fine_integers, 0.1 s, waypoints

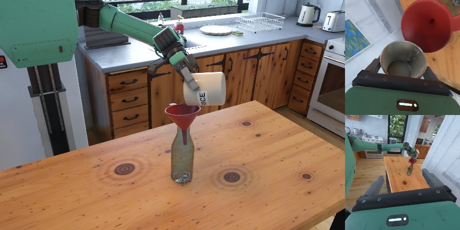R 365 -226 1465, 36 90 -22, 89 -27 35, 110. L 801 359 1268, 83 9 -54, -47 63 -62, 99. Camera 1466 -109 1646, -75 43 -50, 49 87 2
36539,-22590,146466,-15144,-14994,-15608,11000,80141,35925,126803,-9820,19414,-4112,9921

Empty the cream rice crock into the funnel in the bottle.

36491,-22683,146452,-15137,-15001,-15620,11000,82074,33941,126967,-9820,18155,-6372,8920
